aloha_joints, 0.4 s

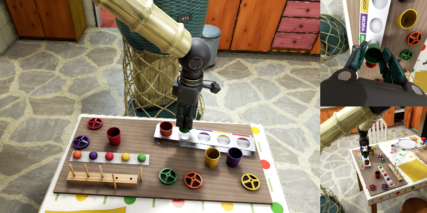R joints 130 36 38 125 -75 -53 18, 593 -159 821, 0 0 -100, 78 -62 0, 43. Torso joints 531. Camera 1096 -445 1401, -68 26 -68, 35 94 2
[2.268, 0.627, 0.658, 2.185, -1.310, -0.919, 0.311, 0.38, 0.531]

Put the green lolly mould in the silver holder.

[2.229, 0.622, 0.666, 2.179, -1.347, -0.908, 0.182, 0.37, 0.531]
